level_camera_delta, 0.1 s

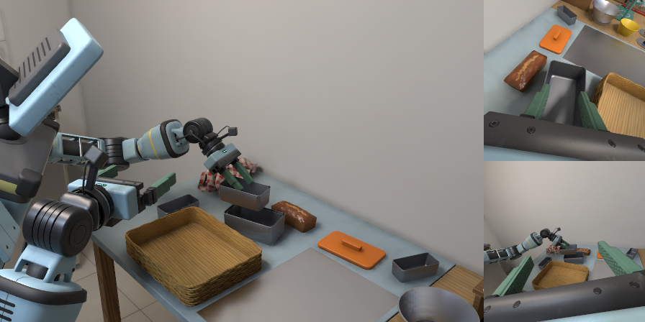R -178 383 781, 37 7 93, 93 -6 -36, 110. L 8 655 1287, 65 64 -40, -52 0 -86, 48. Base. Camera 809, 0 41 91, 100 0 0

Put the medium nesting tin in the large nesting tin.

R500500500 L505501497500500500505 B500500500
